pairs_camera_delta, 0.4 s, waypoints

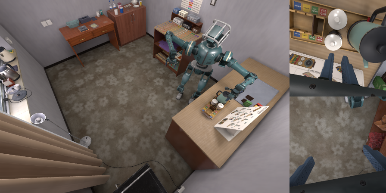R 336 -395 1550, 3 54 84, 86 42 -30, 110. L 889 33 1275, 2 55 83, 79 -52 33, 18. Base. Camera 1298, -3 -54 -84

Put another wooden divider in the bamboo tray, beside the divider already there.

R: position x=+0 y=+0 z=-1 | L: position x=+146 y=-37 z=+20 rotation rx=+0.4 ry=+0.8 rz=+0.7 | base forward=+0 left=+0 turn_left=+0.0
